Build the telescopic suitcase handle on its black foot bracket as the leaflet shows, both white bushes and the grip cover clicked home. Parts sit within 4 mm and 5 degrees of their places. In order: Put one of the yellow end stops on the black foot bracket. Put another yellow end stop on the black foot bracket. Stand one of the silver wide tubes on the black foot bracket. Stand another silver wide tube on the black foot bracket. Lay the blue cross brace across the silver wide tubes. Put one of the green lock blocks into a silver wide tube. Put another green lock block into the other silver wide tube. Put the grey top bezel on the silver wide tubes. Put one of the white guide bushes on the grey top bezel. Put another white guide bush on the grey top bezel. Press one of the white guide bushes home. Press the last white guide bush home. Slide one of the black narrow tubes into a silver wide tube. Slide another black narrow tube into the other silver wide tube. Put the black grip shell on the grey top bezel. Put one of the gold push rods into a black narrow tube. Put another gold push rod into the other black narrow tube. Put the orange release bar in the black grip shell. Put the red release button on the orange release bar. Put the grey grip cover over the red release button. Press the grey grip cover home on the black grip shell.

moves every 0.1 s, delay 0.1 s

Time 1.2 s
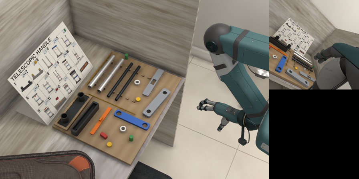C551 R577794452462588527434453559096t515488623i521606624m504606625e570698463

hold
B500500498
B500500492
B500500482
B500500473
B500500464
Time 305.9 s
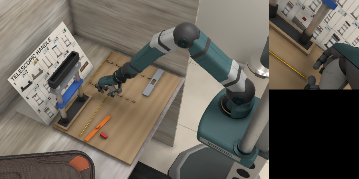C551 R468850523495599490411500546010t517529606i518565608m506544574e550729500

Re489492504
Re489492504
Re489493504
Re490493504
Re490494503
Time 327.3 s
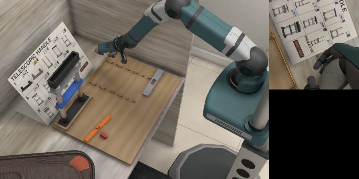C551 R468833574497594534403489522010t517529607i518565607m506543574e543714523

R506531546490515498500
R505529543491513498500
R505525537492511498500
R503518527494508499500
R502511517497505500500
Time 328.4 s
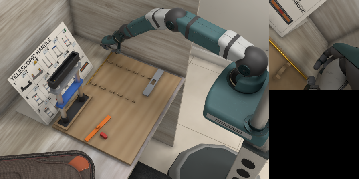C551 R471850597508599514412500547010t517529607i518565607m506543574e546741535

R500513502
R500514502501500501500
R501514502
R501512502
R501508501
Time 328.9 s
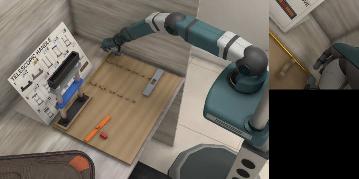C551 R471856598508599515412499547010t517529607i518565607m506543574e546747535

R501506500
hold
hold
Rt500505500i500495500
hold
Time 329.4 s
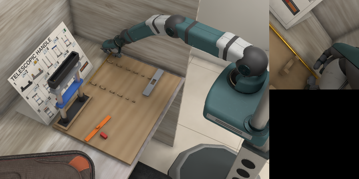C551 R472858598507599515412499547010t517529606i518565607m506543574e546750535

hold
Ri500500499
Rt500501500i500501500
Rt500501500
Rt500502500
Rt500503500
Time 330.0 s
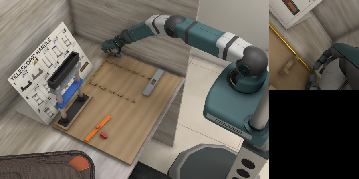C551 R472858598507599515412499547003t517535606i518562608m506543574e546750535

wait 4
Rt500497500i500499500
Rt501499499i501496499m500500498
Rt501500499m500500497
Rm500500497
Rm500500497
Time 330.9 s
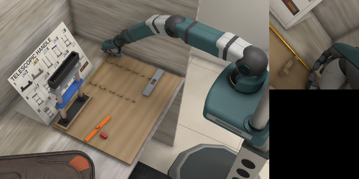C551 R472858599507599516412499547001t518536606i518561608m506544572e546750535

Ri500497498m500500497
Rm500500497
Rm500500497
R501500500m500500497
Rm500501498
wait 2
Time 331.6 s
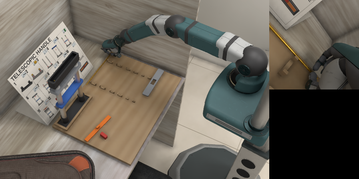C551 R471858599507599516412499547000t518537605i518561607m506544566e546750535

hold
hold
hold
hold
hold
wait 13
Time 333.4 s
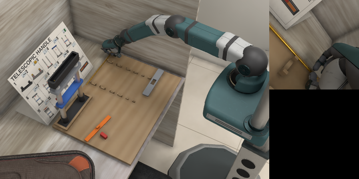C551 R471858599507599516412499547000t518537605i518561607m506545566e546750535

hold
hold
hold
hold
hold
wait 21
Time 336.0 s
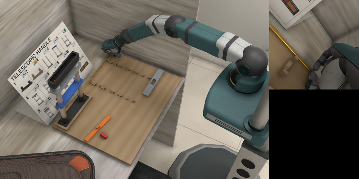C551 R471858599507599516412499547000t518537605i518561607m506545566e546750535

hold
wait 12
R501499499
R501497499t500498501i500499500m500499504
R501497499t500496501i500502501m500499507
R502498499499500500500t499495501m500500504
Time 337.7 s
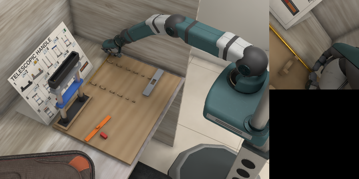C551 R472857599507599516412499547000t518537606i518559607m506544568e546749535

R503500499499501499500m500500502
R503501499m500500502
R501503499t500499500m500500502
R500503499m500500502
R500502500m500500502
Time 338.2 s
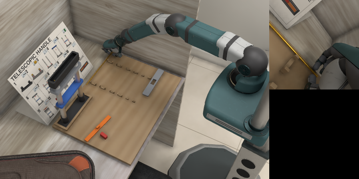C551 R473858598508599514412500548005t517532606i518562608m506544572e546748535

hold
Rt500505500i500495500
hold
hold
Ri500495500
hold
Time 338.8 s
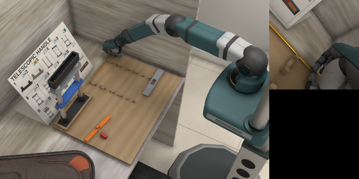C551 R473858598508599514412500548000t517537606i518558608m506543574e546749535

Rt500501500i500495500
Rt500502500i500495500
Rt500502500
Rt500499500i500499500
Rt501502498i501498498m500500499
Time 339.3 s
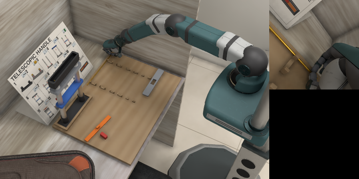C551 R473858598508599515412500548000t517538607i519553608m506543574e546749535

Ri501497498m500500497
Rt501503498
Rt500503499m500500497
Rm500500497
Rm500500497
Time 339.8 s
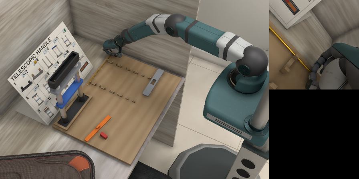C551 R473858598508599514412500548000t518537606i519553608m506543571e546749535

Rm500500497
hold
R500500500m500500497
R500497500
R500493500
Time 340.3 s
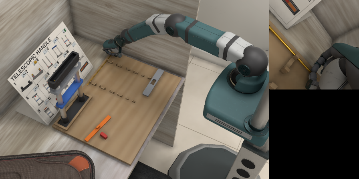C551 R473858598508599514412500548000t518538606i519553608m507544566e546749535

R499488501502499501500
R497485501504498502500
R495483501506497504500
R493482501509495505500
R491481500512494506500
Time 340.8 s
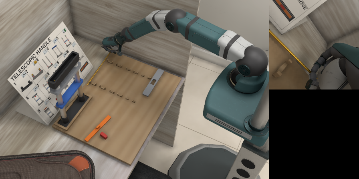C551 R472852599505598519411495546000t518538606i519553608m507543565e546743535

R491481499514493507500
R492478497515493508500
R493476495516493508500
R494472493517493508500
R495471490517493507500
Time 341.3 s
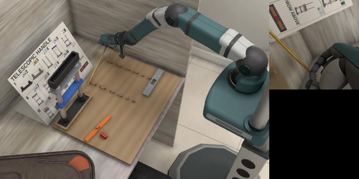C551 R466840598488589545408472529000t518538607i519553608m507543565e545734533

R495470488517493506500
R494469486517492504500
R492468483517492502500
R491466481517492500500
R491467479517492499500
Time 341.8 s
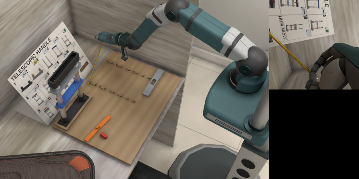C551 R463823592474570566409460506000t518538607i519553608m507543565e544723529

R491467477517491498500
R491468476517491497500
R490468474517491496500
R490470473517492496500
R489471472516492495500
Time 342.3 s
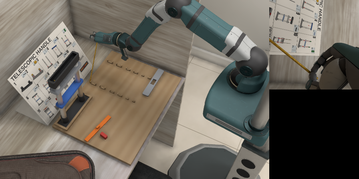C551 R458805580465549580408467480000t518538607i519553608m507543565e543712522

R489472473516492495500
R489472473517492495500
R490474473517492495500
R491476473517493494500t500503499i500497499m500501500
R491477473516493495500
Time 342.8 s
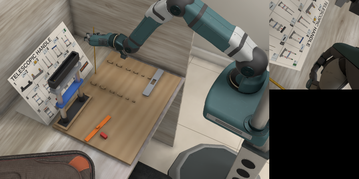C551 R452790567457528586410485460000t518539606i520552607m507543565e543703514

R491476472516493495500
R490472471514493494500
R489468469511493494500
R488463468509493493500
R487460466507493493500t500501499i500498499m500500501
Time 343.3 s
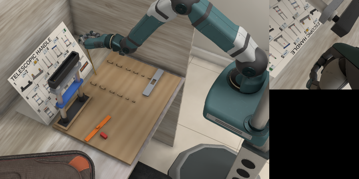C551 R447777553449513585415503448000t518540606i519551607m507544565e546694505

R486457466506493493500m500500502
R486456466506493493500
R486455466506492493500m500500502
R486456465506492493500
R486456465506492493500
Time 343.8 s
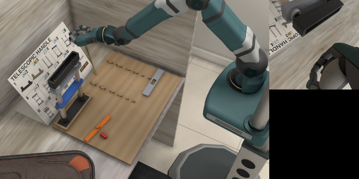C551 R439753534438509578425522438000t517539606i519551607m507544567e555680495

R486456466506492493500
R486456466506492493500
R486456466506492493500
R485455465507492494500
R486456465507492494500
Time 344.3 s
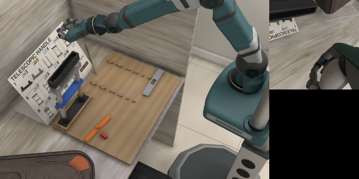C551 R432731517429509570438538432000t517539606i519551607m507544568e563673487

R487460467506492494500
R488465470506493495500
R489475476505494496500
R492486481503495497500
R495496488502497498500
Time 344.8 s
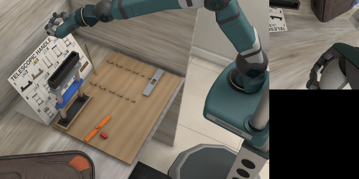C551 R425713502422509562450551429000t517539606i519551607m507544568e565671483

R498502494
R499503498
R500502499
hold
hold
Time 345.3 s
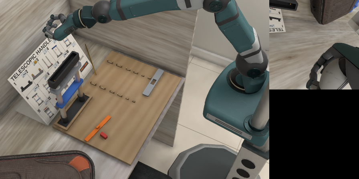C551 R424714500421509560452552429000t517539606i519551607m507544568e564672482

hold
R503505502499501500500i500499499
R506511505497502500500t501499500i500502500m500500502
R512522509493504500500t500495501i499508500m500499504
R516532512489507500500t500492501i498511500m500500505
R521541515487508499500m499500505
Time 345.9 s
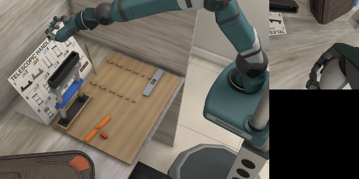C551 R427718501423512562450549428000t518538606i519553607m507544570e565671483

R523545518486510499500i499506501m500500502
R525548519485511500500m500500502
R526549519484511500500
R525548519484511500500
R525548520485511500500
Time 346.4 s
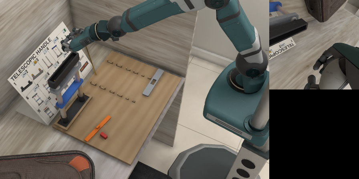C551 R439742510434529569438530428007t517531607i518563608m507544574e566671485

R524549521485511500500
R523550521485512500500
R520550521485512500500
R518550522485512499500
R516551523485513498500
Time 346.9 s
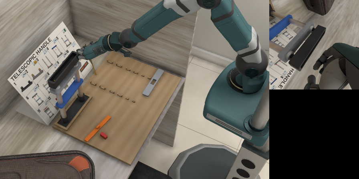C551 R451768520448548571424511436008t517531607i518563608m507544575e561675490

R514551524485513498500
R510551525485513498500
R507550525485513497500
R502550527486513497500
R497551528486513497500
